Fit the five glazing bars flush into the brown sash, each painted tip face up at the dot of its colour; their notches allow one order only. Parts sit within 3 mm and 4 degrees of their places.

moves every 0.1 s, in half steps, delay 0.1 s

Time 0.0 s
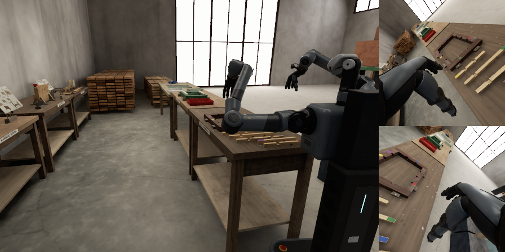C517 R679550638500600500495500600096t517487622i529606624m506607625r482607621e755537578 L565559589500600500507500400096t517513622i529394623m506393625r482393621e550572501

hold
B500500502
B500500505
B500500511
B500500518
B500500524
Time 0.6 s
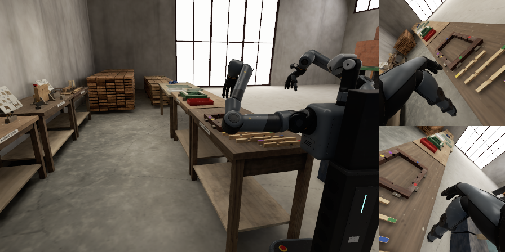C517 R677550638500600500493500600096t517487622i529606624m506607625r482607621e752537581 L563559587500600500509500400096t517513622i529394623m506393625r482393621e550572497

L497500497 B500500529
R497500500 B500500534
B500500539
B500500543
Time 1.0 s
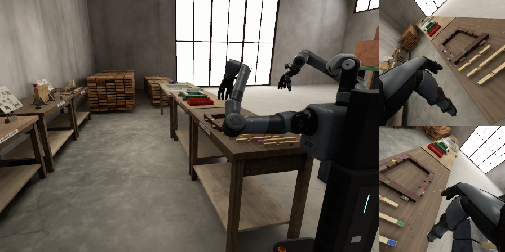C517 R662550637500600500483500599096t517487622i529606624m506607625r482607621e742537588 L554559575500600500518500402096t517513622i529394623m506393625r482393621e550572484

B500500548
B500500552
B500500557
R499498499 L499500499 B500500560
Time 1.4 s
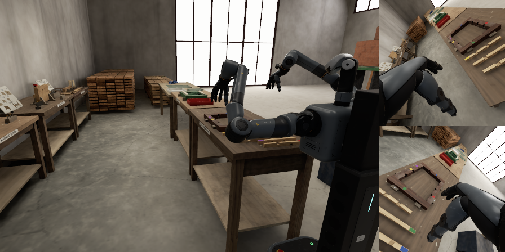C517 R640550633500600500469500595096t517487622i529606624m506607625r482607621e726537596 L543559555500600500533500405096t517513622i529394623m506393625r482393621e552572464

B500500565
R500500497 L500500497 B500500568
B500500572
B500500575
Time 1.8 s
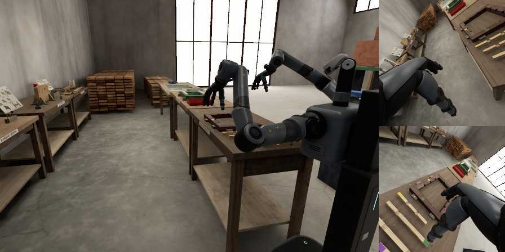C517 R612550622500600500450500587096t517487622i529606624m506607625r482607621e703537604 L532559526500600500551500414096t517513622i529394623m506393625r482393621e560573438

B500500578
B500500579
R499500499 B500500581
B500500583
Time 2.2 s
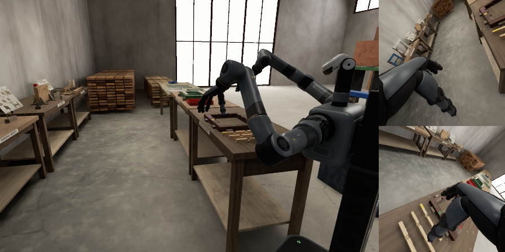C517 R583550602500600500431500573096t517487622i529606624m506607625r482607621e675537606 L528559491500600500570500428096t517513622i529394623m506393625r482393621e576573411

B500500585
B500500585
L501498499 B500500586
B500500586
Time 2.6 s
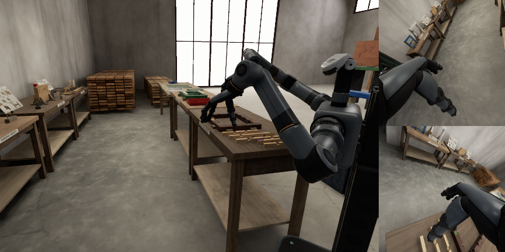C517 R557550574500600500415500553096t517487622i529606624m506607625r482607621e645537601 L533559452500600500586500449096t517513622i529394623m506393625r482393621e600573387

B500500585
B500500584
B500500583
R501498501 B500500582
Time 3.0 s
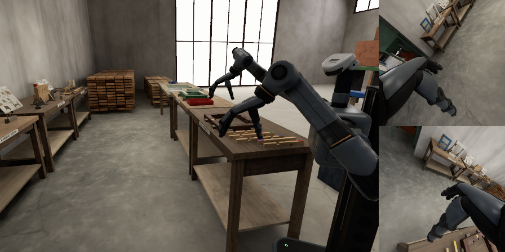C517 R539550539500600500404500529096t517487622i529606624m506607625r482607621e618537589 L547559415500600500596500472096t517513622i529394623m506393625r482393621e629573370

B500500580
B500500578
B500500576
B500500573
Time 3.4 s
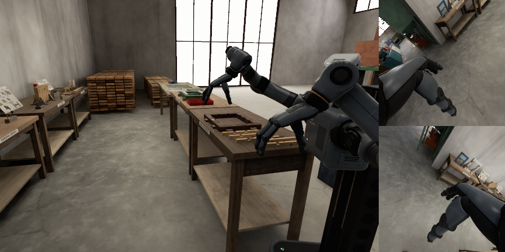C517 R531550504500600500400500505096t517487622i529606624m506607625r482607621e596537571 L569559386500600500600500496096t517513622i529394623m506393625r482393621e659573362

B500500569
B500500565
B500500561
R500500503 L499500501 B500500558
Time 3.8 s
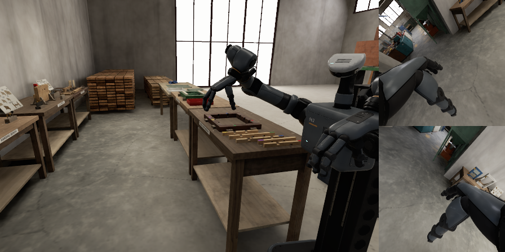C517 R532550473500600500401500484096t517487622i529606624m506607625r482607621e581537552 L594559365500600500598500517096t517513622i529394623m506393625r482393621e685573360

L499500501 B500500553
B500500549
B500500544
B500500539
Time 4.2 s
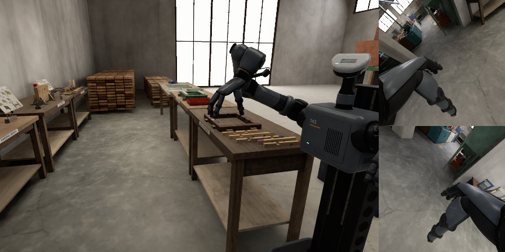C517 R536550450500600500405500468096t517487622i529606624m506607625r482607621e573537537 L614559353500600500594500533096t517513622i529394623m506393625r482393621e705573362

R500500503 B500500534
L499500501 B500500529
B500500524
B500500518
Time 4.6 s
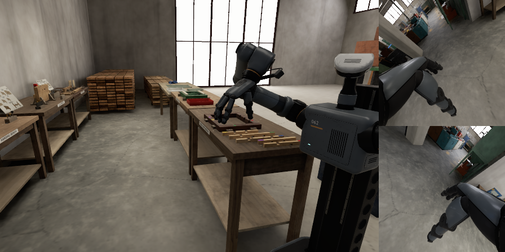C517 R541550436500600500409500459096t517487622i529606624m506607625r482607621e569537527 L628559347500600500591500542096t517513622i529394623m506393625r482393621e717573365

R500500503 L497498503 B500500512
B500500507
hold
B502500498
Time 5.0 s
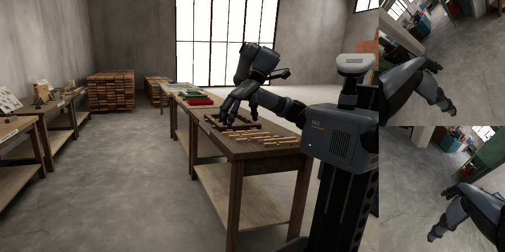C517 R543550431500600500410500456096t517487622i529606624m506607625r482607621e568537524 L633559346500600500589500545096t517513622i529394623m506393625r482393621e720572366

B506500494
B510500491
B513500487
L497502500 B516500485
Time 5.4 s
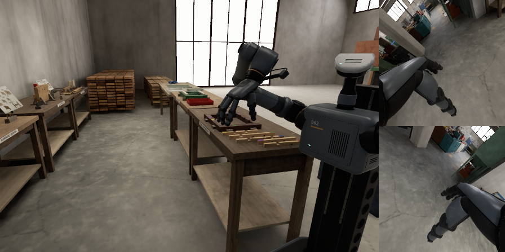C517 R539550432499600500409500457096t517487622i529606624m506607625r482607621e565537525 L628559345500600500590500544096t517513622i529394623m506393625r482393621e713572364

B519500482
B523500480
R497500500 L497500500 B526499476
B529499474
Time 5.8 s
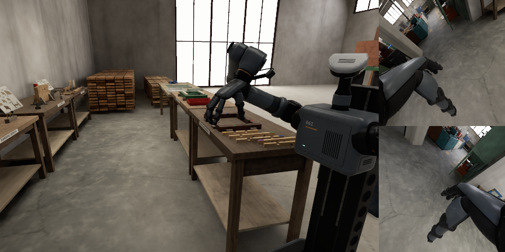C517 R528550437499600500407499463096t517487622i529606624m506607625r482607621e559537528 L612559345500600500592500539096t517513622i529394623m506393625r482393621e697572358

R496502501 B532499472
B535499471
B538499467
R499500501 B541499464
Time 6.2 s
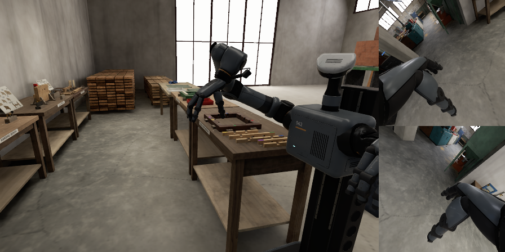C517 R510550445499600500404500471096t517487622i529606624m506607625r482607621e549537533 L585559345500600500595500530096t517513622i529394623m506393625r482393621e670572350

B544498462
B547498459
L497500503 B550498457
B552498456
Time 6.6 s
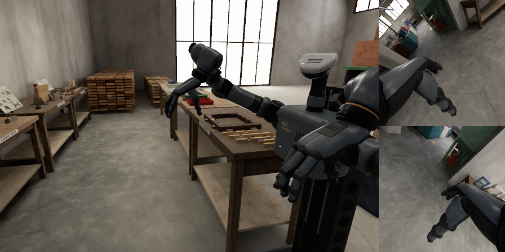C517 R488550458500600500401500483096t517487622i529606624m506607625r482607621e536537541 L550559350500600500598500518096t517513622i529394623m506393625r482393621e634572345

B554498453
B556497451
B558497449
B561497448
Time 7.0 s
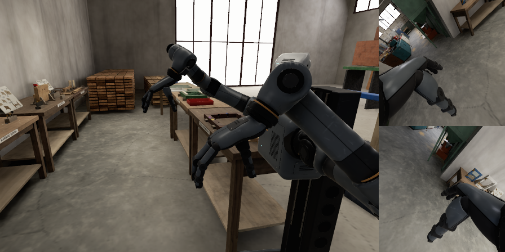C517 R463550477500600500400500498096t517487622i529606624m506607625r482607621e523537552 L508559361500600500600500503096t517513622i529394623m506393625r482393621e589572344

B563497447
B565496444
B566496443
R501500504 B567496443
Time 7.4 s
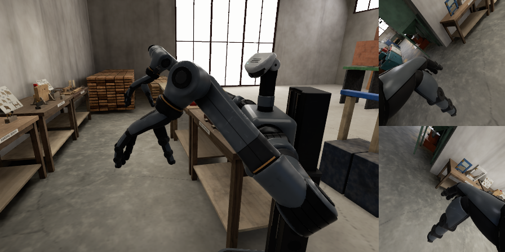C517 R437550504500600500401500515096t517487622i529606624m506607625r482607621e510537568 L462559382500600500599500486096t517513622i529394623m506393625r482393621e539572351

B569496442
B571496440
B572495439
B572495437
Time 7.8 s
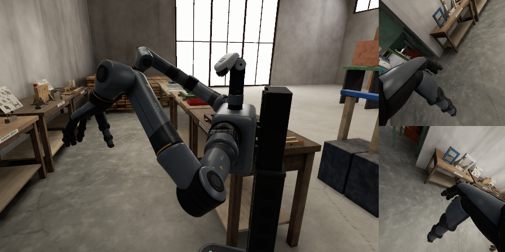C517 R415550537500600500406500533096t517487622i529606624m506607625r482607621e498537587 L417559413500600500595500468096t517513622i529394623m506393625r482393621e486572368

L501498504 B573495437
B574495439
B574495438
B574495437
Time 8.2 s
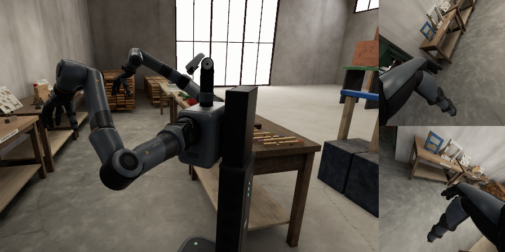C517 R400550577500600500414500551096t517487622i529606624m506607625r482607621e491537610 L376559455500600500587500450096t517513622i529394623m506393625r482393621e435572398

B575495436
R503500503 B575495436
B575495436
B575495437
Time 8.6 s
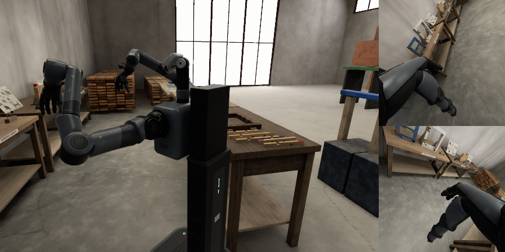C517 R392550620500600500426500568096t517487622i529606624m506607625r482607621e487537634 L344559505500600500575500433096t517513622i529394623m506393625r482393621e390572437

B574495437
B573495438
B572495439
B572495440
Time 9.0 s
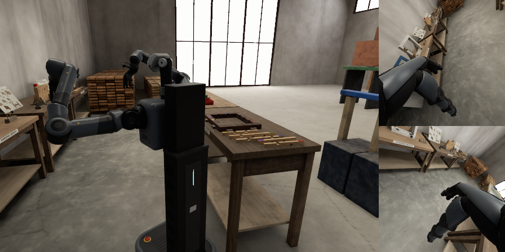C517 R393550664500600500442500581096t517487622i529606623m506607625r482607621e490537657 L323559560500600500560500420096t517513622i529394623m506393625r482393621e354572484

B571495442
B570496444
B568496445
B567496445
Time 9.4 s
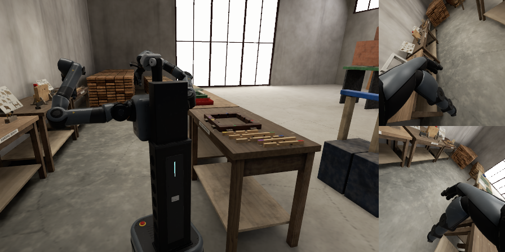C517 R402550704500600500458500591096t517487622i529606624m506607625r482607621e495537679 L314559616500600500543500410096t517513622i529394623m506393625r482393621e330572534

B566496446
B564497449
B561497451
B560497452
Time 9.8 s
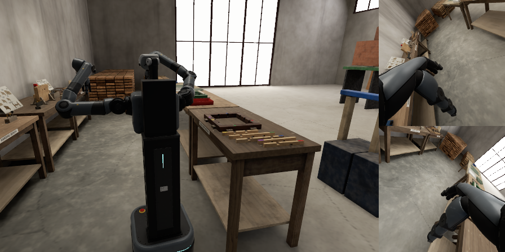C517 R417550739500600500475500597096t517487622i529606624m506607625r482607621e505537697 L315559668500600500527500404096t517513622i529394623m506393625r482393621e317572584

B558497453
B556498456
B553498458
B550498459
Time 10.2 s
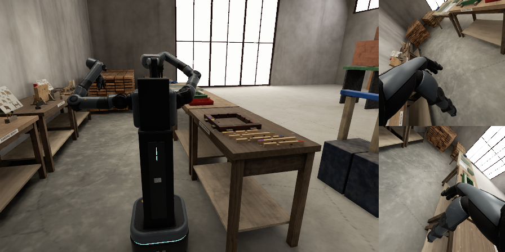C517 R435550767500600500490500599096t517487622i529606623m506607625r482607621e515537712 L323559712500600500512500401096t517513622i529394623m506393625r482393621e312572628

B548498460
L502498496 B545498464
B543499466
R499500499 B541499468
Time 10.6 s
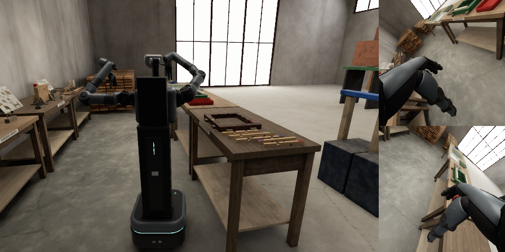C517 R454550787500600500503500600096t517487622i529606624m506607625r482607621e525537723 L336559748500600500498500400096t517513622i529394623m506393625r482393621e313572665

L499500499 B538499471
B534499472
B531500476
B528500478
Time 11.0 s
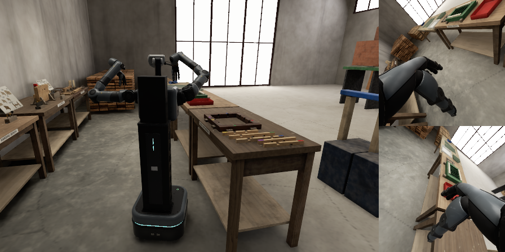C517 R469550802500600500513500599096t517487622i529606623m506607625r482607621e533537730 L348559774500600500489500401096t517513622i529394623m506393625r482393621e317572693

B525500480
R499498499 B522500481
R499498499 L500498497 B518500485
L499498496 B515500487
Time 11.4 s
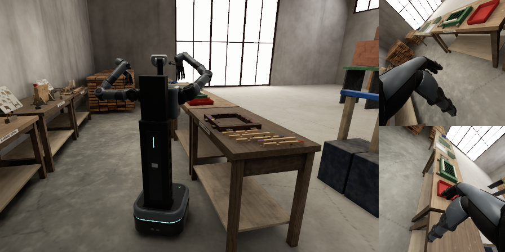C517 R479550811500600500519500598096t517487622i529606624m506607625r482607621e539537735 L356559790500600500483500401096t517513622i529394623m506393625r482393621e321572709

B512500488
B509500490
B505500493
hold
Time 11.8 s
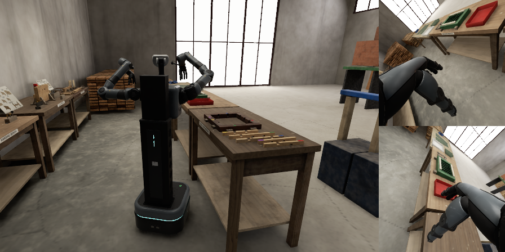C517 R484550814500600500521500598096t517487622i529606623m506607625r482607621e541537737 L361559797500600500480500402096t517513622i529394623m506393625r482393621e323572717

hold
hold
L500500500
hold
